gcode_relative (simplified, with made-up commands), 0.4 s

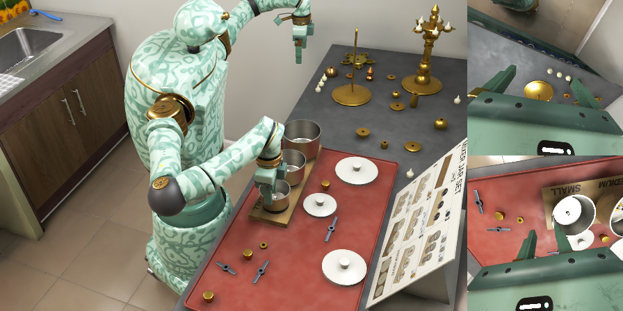R 405 -323 128, -1 0 -100, 6 100 0, 36. L 385 384 187, 0 0 -100, 0 100 0, 110. Base. Camera 627 -1250 1061, -25 73 -63, 96 25 -9

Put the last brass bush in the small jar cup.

T1 G91 G1 X-7.0 Y-63.7 Z-53.1 A0.2 B0.1 C3.0 S35.6
